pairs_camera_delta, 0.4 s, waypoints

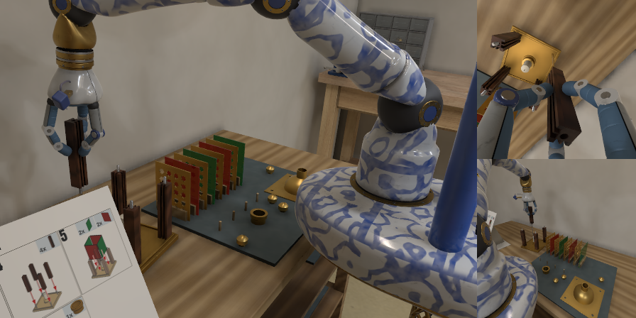R -296 -21 779, -13 91 39, -90 -27 34, 18, tips 0 -14 145, 15 9 146, -17 10 145. Base. Camera 542, 6 -92 -39

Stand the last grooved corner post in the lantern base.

position x=+1 y=+9 z=+5 rotation rx=-0.2 ry=+0.3 rz=+0.3 grip=-16 thumb thumb_x=-1 thumb_y=+3 thumb_z=-1 index index_x=-14 index_y=-2 index_z=-6 middle middle_x=+17 middle_y=-4 middle_z=-7 | base forward=+0 left=+0 turn_left=+0.0
